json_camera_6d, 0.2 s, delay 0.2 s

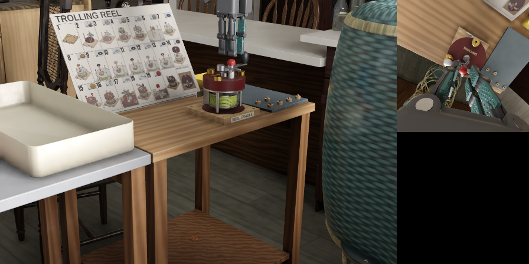R 87 -223 1520, -1 94 33, 58 -26 77, 24. Camera 473, 1 -95 -33
{"arm": {"position": [0.087, -0.223, 1.520], "rotation": [-0.816, -0.203, 0.541, 0.578, -0.263, 0.773], "gripper": 0.024}}

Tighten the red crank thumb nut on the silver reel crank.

{"arm": {"position": [0.087, -0.207, 1.526], "rotation": [-0.826, -0.198, 0.528, 0.564, -0.266, 0.782], "gripper": 0.024}}
